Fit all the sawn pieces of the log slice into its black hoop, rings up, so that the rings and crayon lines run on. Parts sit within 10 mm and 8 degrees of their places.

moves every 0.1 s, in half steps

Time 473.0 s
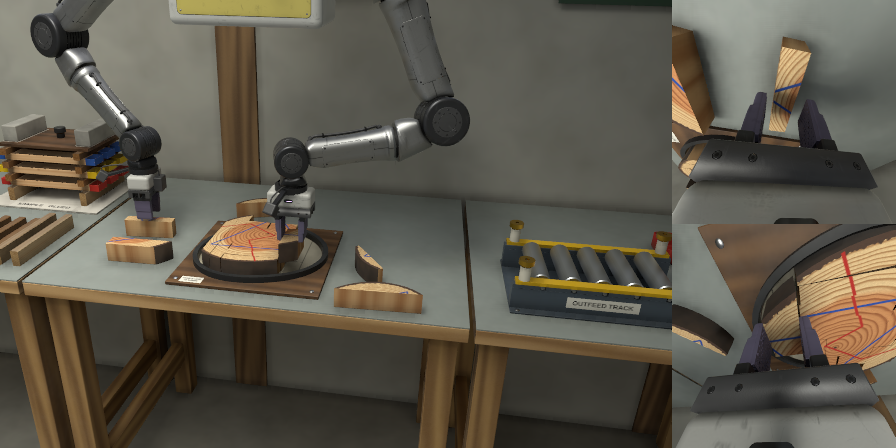C524 R480643552501600500401501517036e558578564 L386650600500600500508500600041e336546628

R494526500 L501514501
R497520500 L501514501
R500518500 L501510499
R500518500 L501508499
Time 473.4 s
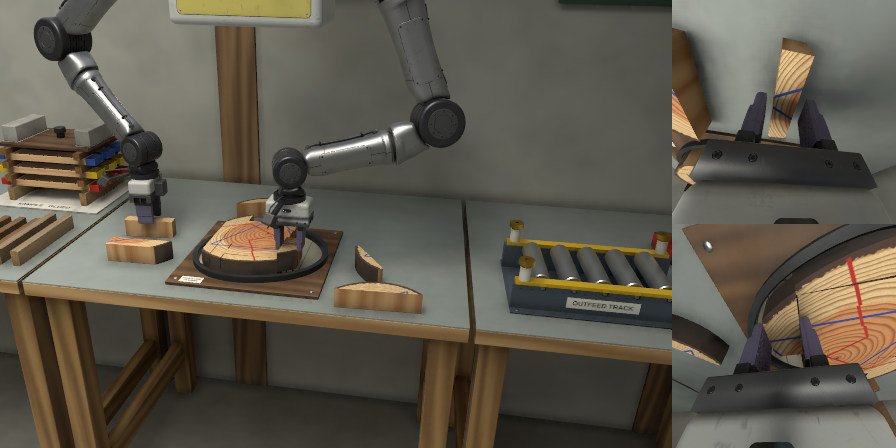C524 R479648553500600500401500517036e556579564 L386653600500600500508500600041e338547628

R499514501 L500506500
R500510500 L500506500
hold
R499500499
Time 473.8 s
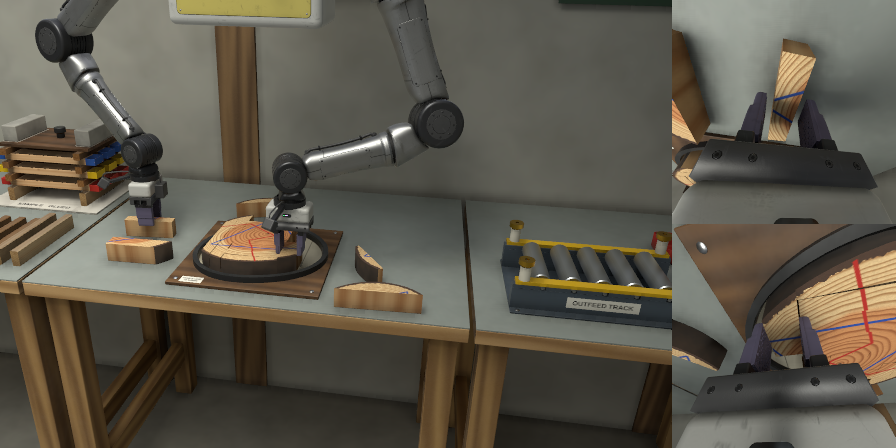C524 R479651553500600500401500517036e555579564 L386655600500600500508500600041e339548628

R499502501500500500500
hold
R500500500
hold
R500500500500500500510 L499500501500500500476
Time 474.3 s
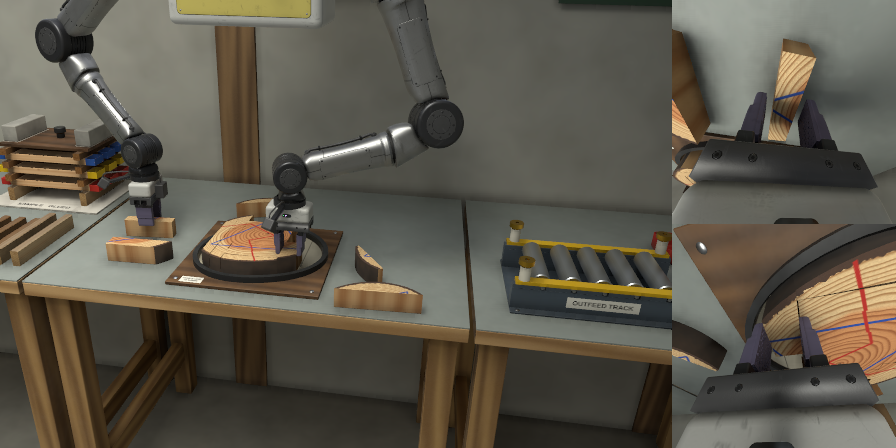C524 R479651553500600500401500517036e555579564 L386655600500600500508500600041e339548628

R500500500500500500507
hold
hold
hold
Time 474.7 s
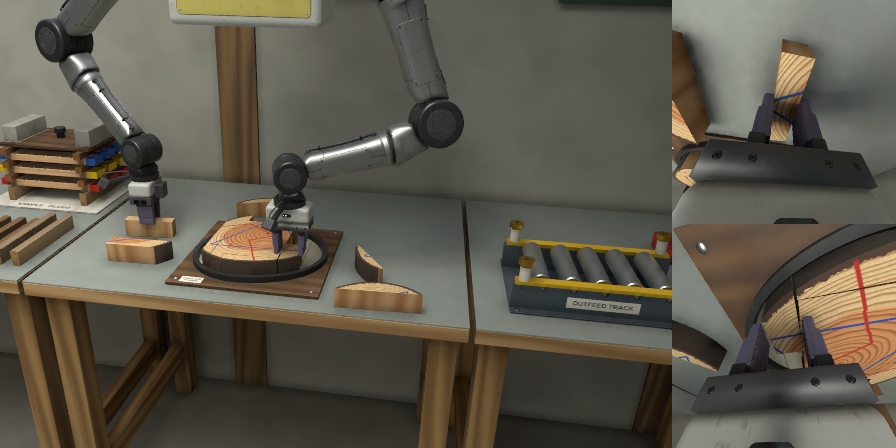C524 R479651553500600500401500517043e555579564 L386655600500600500508500600026e338548628

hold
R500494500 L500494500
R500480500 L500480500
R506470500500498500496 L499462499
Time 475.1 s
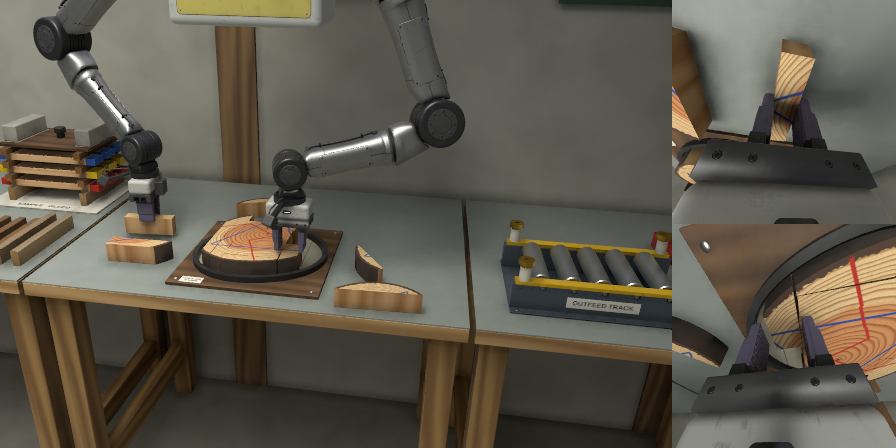C524 R479648553500600500401500517039e556579564 L386652600500600500508500600026e338547628

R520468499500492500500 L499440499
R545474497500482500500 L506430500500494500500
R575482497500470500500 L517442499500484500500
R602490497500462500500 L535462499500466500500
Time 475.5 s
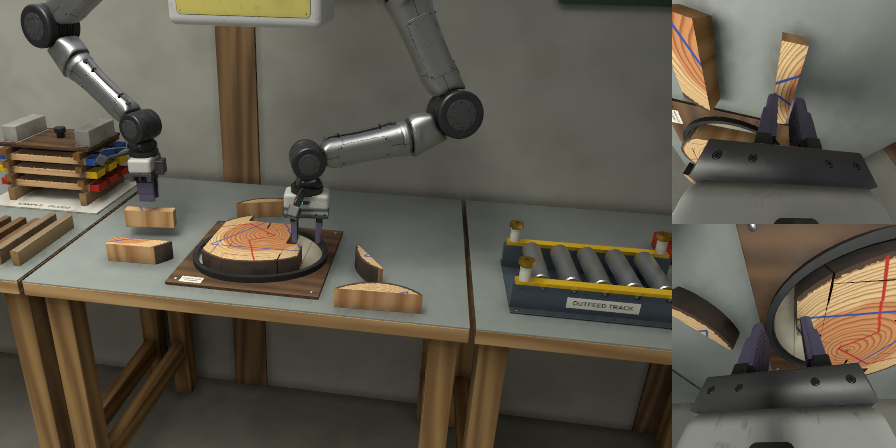C524 R488643552500600500400500503039e566574566 L387640600500600500502500600018e332540627

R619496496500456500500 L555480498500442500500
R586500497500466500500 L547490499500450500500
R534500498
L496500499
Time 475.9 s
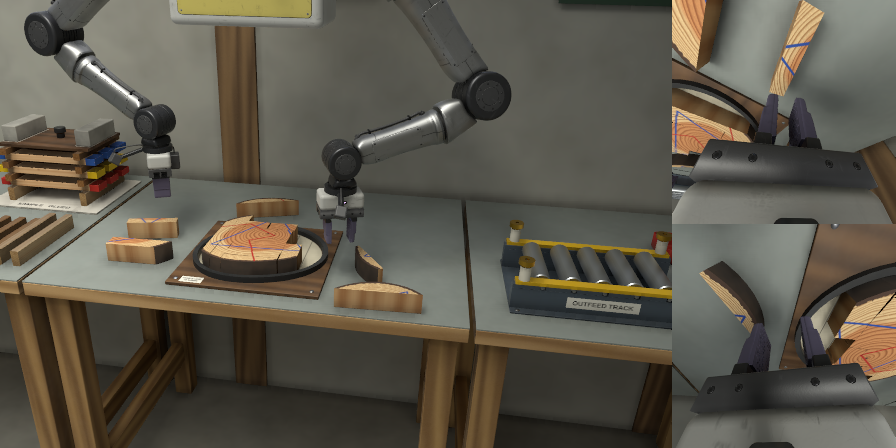C524 R505643551500600500402500481039e579566570 L396637599500600500472500596017e334544625

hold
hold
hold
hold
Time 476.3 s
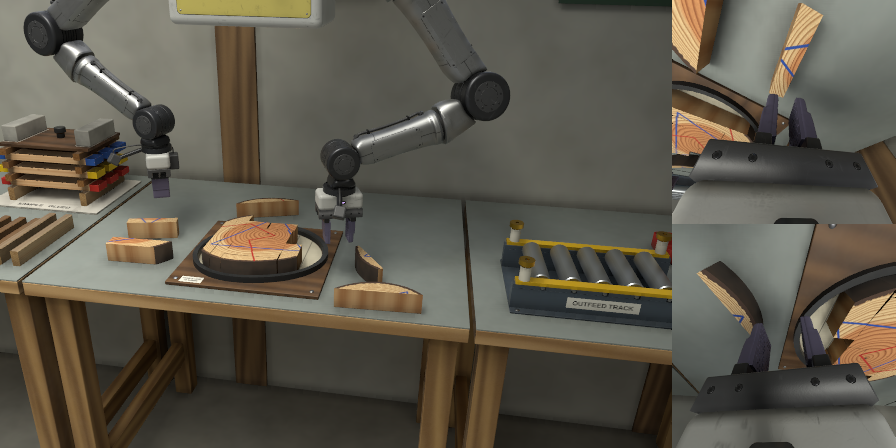C524 R505643552500600500402500481039e579566570 L395637599500600500472500596017e334544625

R535506499500486500500 L483532498500512500523
R572514497500472500500 L468562493500524500500
R579522498500470500500 L470558492500526500500
R558528498500476500500 L473534494500520500500
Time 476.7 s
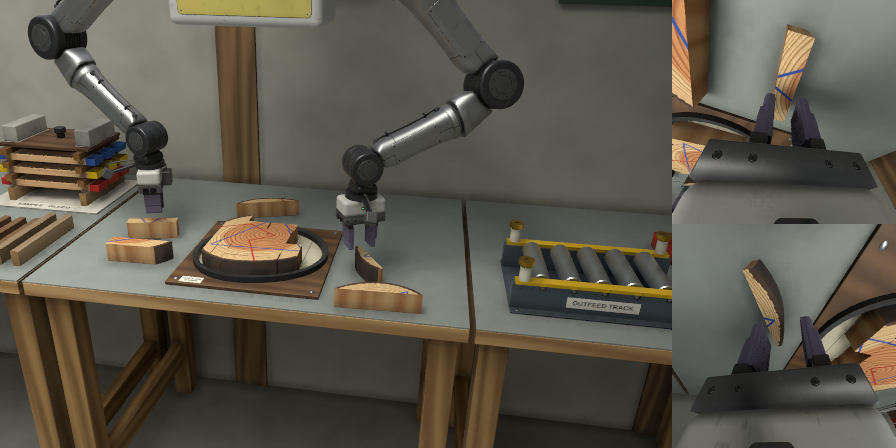C524 R517646551500600500406500466039e585561572 L391646598500600500486500599024e336546625

R528520498500488500500 L480514498500512500500
hold
R503500500
hold
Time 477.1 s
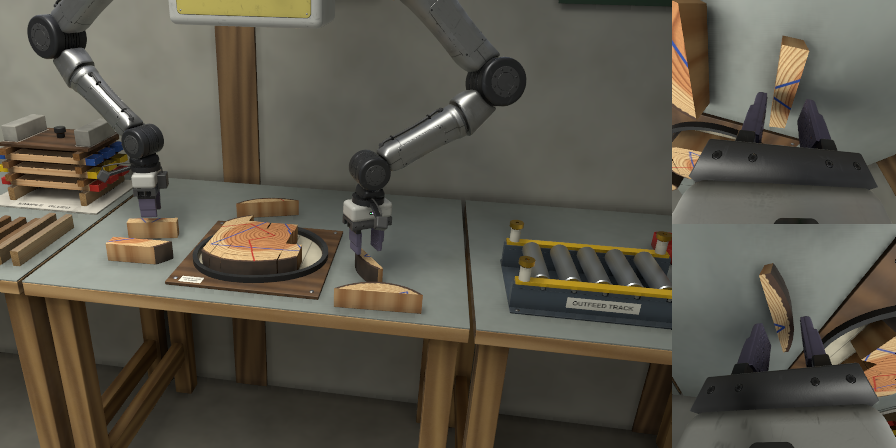C524 R521648551500600500408500461039e587559573 L388648598500600500491500600040e335546625

R499500501
hold
hold
hold
L501518499
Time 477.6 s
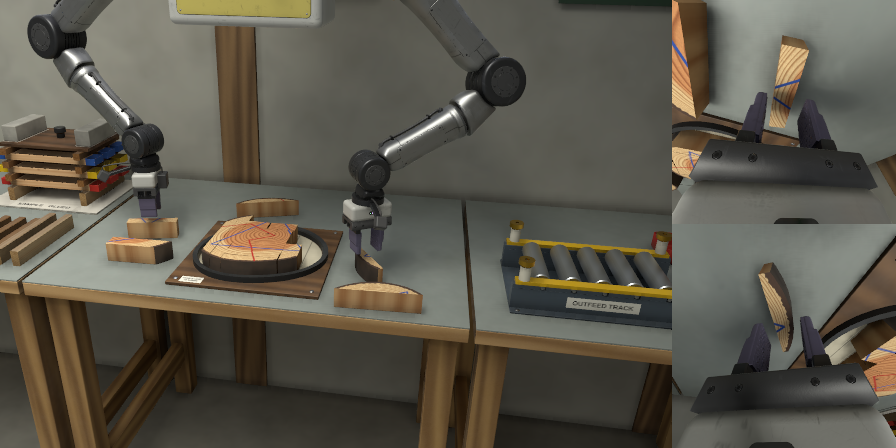C524 R521648551500600500408500461039e587559573 L388648598500600500491500600040e335546625

L501534499
L503532500
L501520501
L499510501
